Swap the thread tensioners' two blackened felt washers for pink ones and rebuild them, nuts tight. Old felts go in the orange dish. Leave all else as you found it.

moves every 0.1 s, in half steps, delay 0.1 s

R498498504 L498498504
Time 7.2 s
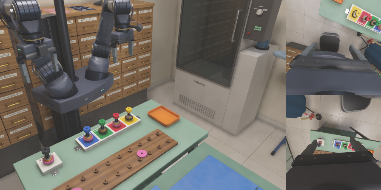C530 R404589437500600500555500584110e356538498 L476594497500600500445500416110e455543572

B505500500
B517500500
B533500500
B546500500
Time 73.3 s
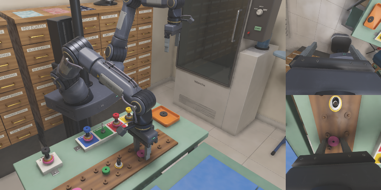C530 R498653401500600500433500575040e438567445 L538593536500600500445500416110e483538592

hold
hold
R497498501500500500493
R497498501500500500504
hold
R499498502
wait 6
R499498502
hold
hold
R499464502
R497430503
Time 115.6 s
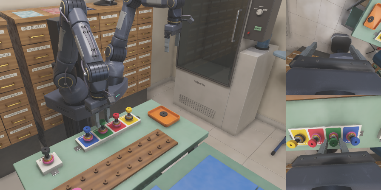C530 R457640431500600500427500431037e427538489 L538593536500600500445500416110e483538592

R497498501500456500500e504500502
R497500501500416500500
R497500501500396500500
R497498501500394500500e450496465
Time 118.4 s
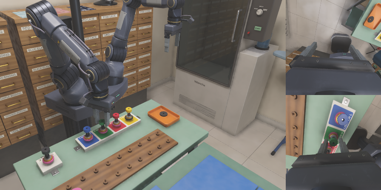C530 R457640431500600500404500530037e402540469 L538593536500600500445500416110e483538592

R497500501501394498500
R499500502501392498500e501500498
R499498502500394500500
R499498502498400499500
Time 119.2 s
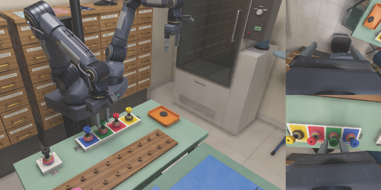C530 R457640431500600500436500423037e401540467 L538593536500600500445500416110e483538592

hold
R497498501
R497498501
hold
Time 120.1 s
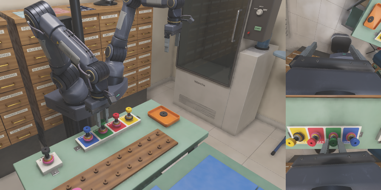C530 R457640431500600500426500433027e401540467 L538593536500600500445500416110e483538592

R499498502500606500500
R499498502500608500500
R499498502500606500500
R499498502500606500500
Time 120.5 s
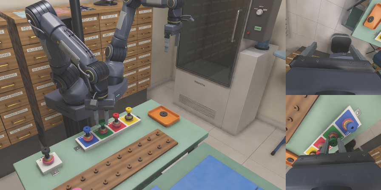C530 R457640431500600500400500505027e402540468 L538593536500600500445500416110e483538592

R501498503500608500500
R501498503500606500500
R501498503500606500500
R501498503500606500500
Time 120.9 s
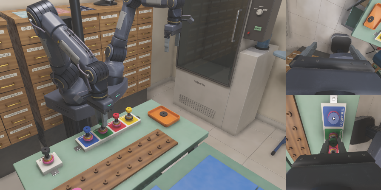C530 R457640431500600500434500575027e403539469 L538593536500600500445500416110e483538592

R501498503500608500500
R502498501500606500500
R502498501500608500500
R502498501500606500500
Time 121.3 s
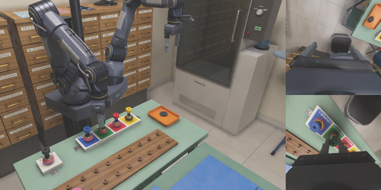C530 R457640431500600500508500600027e404539471 L538593536500600500445500416110e483538592

R502498501500608500500
R502498501500606500500
R500498500500606500500
R500498500500606500500
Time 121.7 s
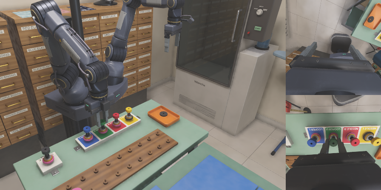C530 R457640431500600500577500564027e405539472 L538593536500600500445500416110e483538592

R500498500500606500500
R500498500500608500500e520496513
R500498500500606500500
R500498500500604500500
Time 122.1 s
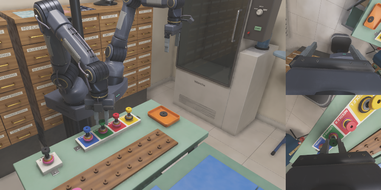C530 R457640431500600500599500489027e408538474 L538593536500600500445500416110e483538592

R500498500500608500500
R498498499500608500500
R498498499500608500500
R498498499500608500500
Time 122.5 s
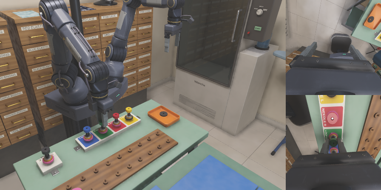C530 R457640431500600500562500422027e411537477 L538593536500600500445500416110e483538592

R497498501500608500500
R497498501500608500500
R497498501502606501500
R497498501502606501500e547504532
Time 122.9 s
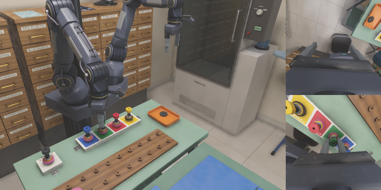C530 R457640431500600500487500401027e416537481 L538593536500600500445500416110e483538592

R497498501500600500500e568510548
R499498502500562500500
hold
hold
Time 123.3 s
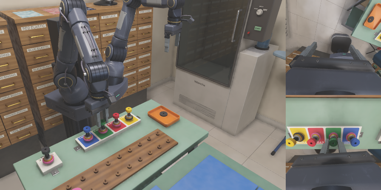C530 R457640431500600500429500429027e427538489 L538594536500600500445500416110e483538592

hold
R499498502500502500513
hold
hold
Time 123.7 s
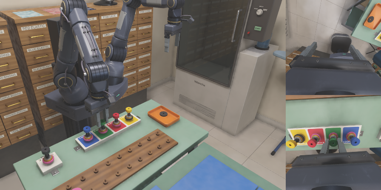C530 R457640431500600500428500431027e427538489 L538593536500600500445500416110e483538592

hold
R497498501
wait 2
R497478501e508500517
R500458504500498500500e510500531
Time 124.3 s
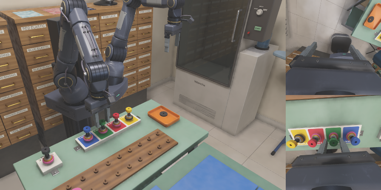C530 R457640431500600500427500431040e427538489 L538593536500600500445500416110e483538592

R514454517500492500500e516502542
R531464529500484500500e529508548
R553480548500478500500e536512553
R572492565500476500500
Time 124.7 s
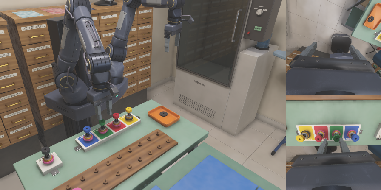C530 R461631434500600500432500427040e431539498 L538593536500600500445500416110e483538592

R582498576500474500500
R577502574500476500500
R563510561500478500500
R543516541500482500500
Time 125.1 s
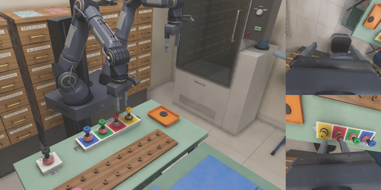C530 R477631449500600500446500416040e436541508 L538593536500600500445500416110e483538592

R520512520
R505502504501498498500
hold
hold
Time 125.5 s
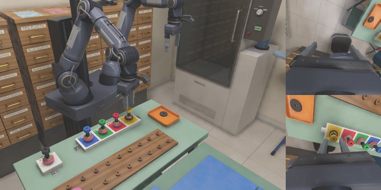C530 R483633454500600500453500411040e438542510 L538594536500600500445500416110e483538592

hold
R497500501
R497506501
R498518499
R498528499
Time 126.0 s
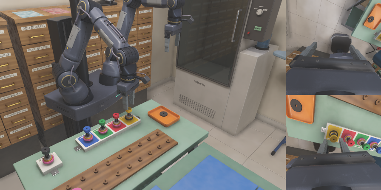C530 R483634454500600500454500411040e438542510 L538593536500600500445500416110e483538592

R498530499
R498522499
hold
hold
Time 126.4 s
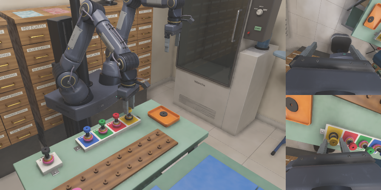C530 R484640454500600500453500411040e441544509 L538594536500600500445500416110e483538592

R497498501500500500460
hold
hold
hold
hold
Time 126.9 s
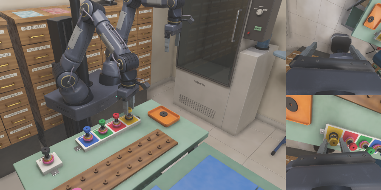C530 R483640454500600500453500411037e441544509 L538593536500600500445500416110e483538592

hold
hold
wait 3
R497500501501454498500
R497500501501410498500
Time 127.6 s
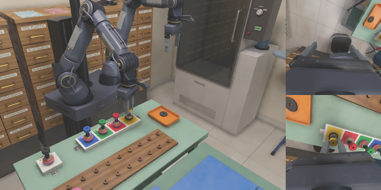C530 R483640454500600500453500412026e441544509 L538593536500600500445500416110e483538592

R497500501500392500500
R497500501500390500500
R497500501500392500500
R497498501502394501500
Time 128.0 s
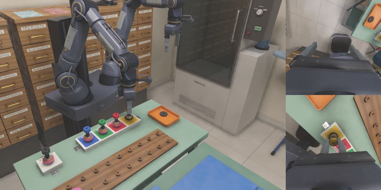C530 R483640454500600500525500403026e434540500 L538594536500600500445500416110e483538592

R497500501502392501500
R498500499500390500500
R498500499500390500500
R498498499502390501500
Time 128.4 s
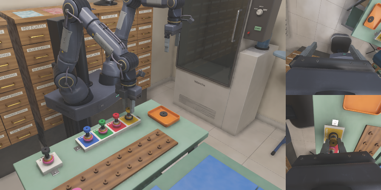C530 R483640454500600500587500451026e428538491 L538593536500600500445500416110e483538592

R498498499502394501500
R500498500500392500500
R500498500500392500500
R500498500500390500500
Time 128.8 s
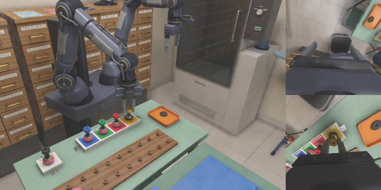C530 R483640454500600500596500530026e424538484 L538593536500600500445500416110e483538592

R500498500500390500500
R500498500500392500500
R500498500500394500500
R500500500500392500500
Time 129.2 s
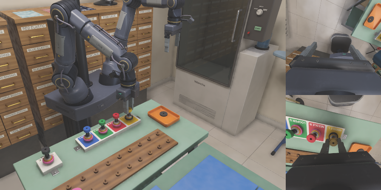C530 R483640454500600500544500590026e421539478 L538593536500600500445500416110e483538592

R500498500500392500500e496502485
R500498500501392498500
R500500500500392500500
R500500500500392500500
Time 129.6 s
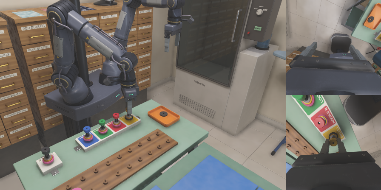C530 R483640454500600500465500594026e419540474 L538593536500600500445500416110e483538592

R499500502500392500500
R499500502500392500500
R499498502502392501500
R499498502502392501500
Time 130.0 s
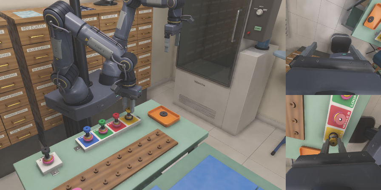C530 R483640454500600500408500538026e417541470 L538593536500600500445500416110e483538592

R499500502500392500500
R499500502500392500500
R499500502500392500500
R499500502500390500500e498504490
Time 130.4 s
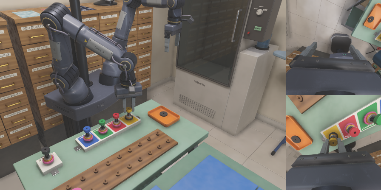C530 R483640454500600500408500460026e416542466 L538593536500600500445500416110e483538592

R499500502500392500500
R499500502500398500500
R499500502500436500500
hold
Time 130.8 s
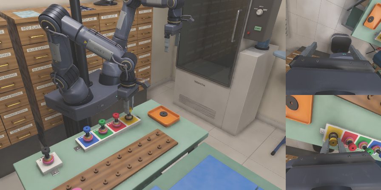C530 R483639454500600500464500407026e415543463 L538593536500600500445500416110e483538592

hold
hold
R497500501500500500511
hold
hold
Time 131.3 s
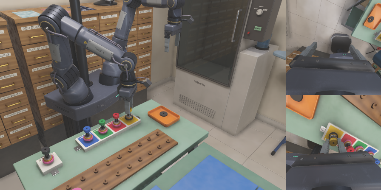C530 R483639454500600500474500403026e415543463 L538593536500600500445500416110e483538592

hold
hold
hold
R500498500500524500500
R500498500500568500500
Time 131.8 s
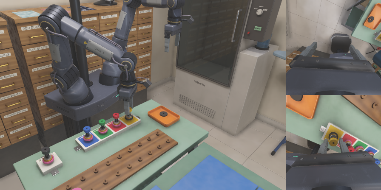C530 R483640454500600500472500404037e415544463 L538593536500600500445500416110e483538592

R499498502500598500500
R499498502500606500500
R497498501500606500500
R497498501500610500500
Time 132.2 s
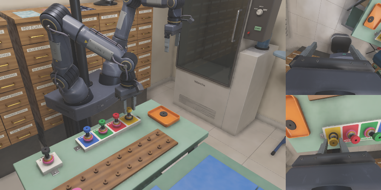C530 R483640454500600500416500445037e416543465 L538593536500600500445500416110e483538592

R497498501498610499500
R499500502498608499500
R499500502500608500500
R497500501500610500500e513494521
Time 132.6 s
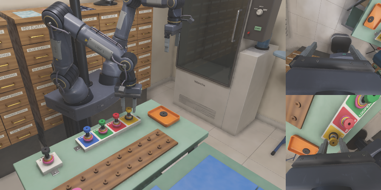C530 R483640454500600500403500523037e417541468 L538593536500600500445500416110e483538592

R497498501500608500500
R499498502500606500500
R500498500500606500500
R497498501500608500500
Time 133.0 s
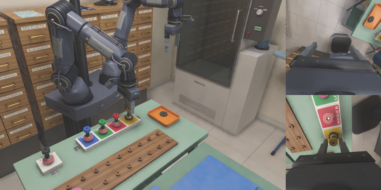C530 R483640454500600500450500587037e419540473 L538593536500600500445500416110e483538592

R497498501500610500500
R499500502500610500500
R500500500500608500500
R497498501500608500500e515496526
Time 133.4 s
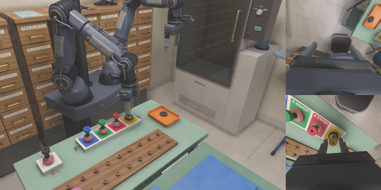C530 R483640454500600500529500596037e421539476 L538593536500600500445500416110e483538592

R497498501500610500500
R497498501500610500500
R497500501500606500500
R497500501500608500500
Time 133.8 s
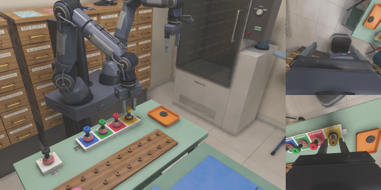C530 R483639454500600500590500544037e423538482 L538593536500600500445500416110e483538592

R499498502500608500500
R500498500500610500500
R498500499500606500500
R497500501500606500500e523504541
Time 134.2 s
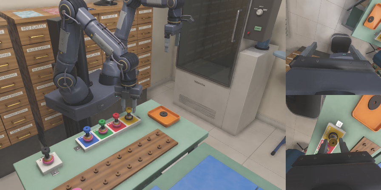C530 R483640454500600500594500466037e427538488 L538593536500600500445500416110e483538592

R497498501500608500500
R499498502500608500500
R497498501500608500500
R497500501500610500500
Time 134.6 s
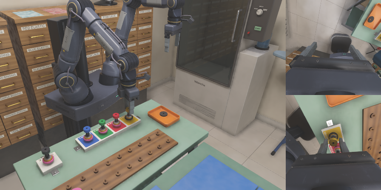C530 R483639454500600501540501408037e432539496 L538593536500600500445500416110e483538592

R498500499500608500500
R497500501499606502500
R499498502499582502500
R500498500498540499500
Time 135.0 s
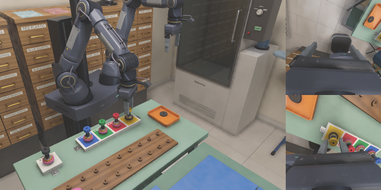C530 R483640454500600500462500407037e439542506 L538593536500600500445500416110e483538592

hold
R497500501500500500500
R497500501500500500463
hold
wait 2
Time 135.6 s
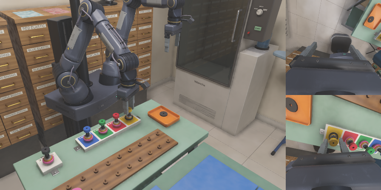C530 R483640454500600500453500412037e440543508 L538593536500600500445500416110e483538592

hold
hold
hold
hold
hold
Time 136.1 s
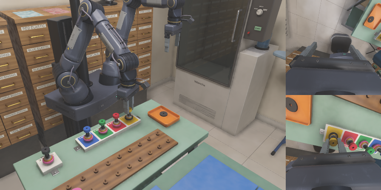C530 R483640454500600500453500412027e440543508 L538593536500600500445500416110e483538592

hold
R497498501500474500500
R497498501502432501500
R497498501502402501500
R497498501500392500500
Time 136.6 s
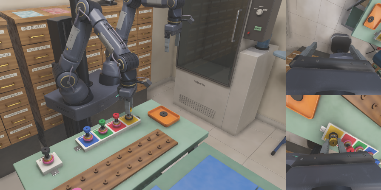C530 R483640454500600500485500401027e438542505 L538594536500600500445500416110e483538592

R497498501501392498500
R497498501501392498500
R497498501500392500500
R498498499500392500500
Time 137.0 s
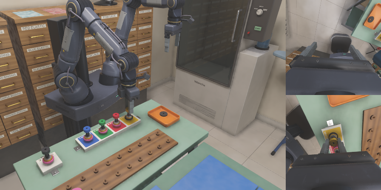C530 R483640454500600500561500421027e431539496 L538593536500600500445500416110e483538592

R498498499500390500500
R498498499500392500500
R498498499500392500500
R498498499502390501500
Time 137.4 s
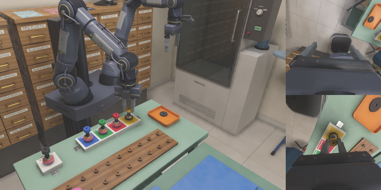C530 R483640454500600500599500490027e426538487 L538593536500600500445500416110e483538592

R500498500502392501500
R500498500500392500500
R500498500500392500500
R500498500500392500500
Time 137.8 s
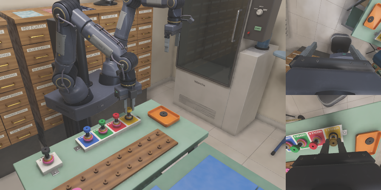C530 R483639454500600500576500565027e423539481 L538593536500600500445500416110e483538592

R500498500500392500500
R500498500500392500500e494502484
R500498500501390498500
R500498500501390498500
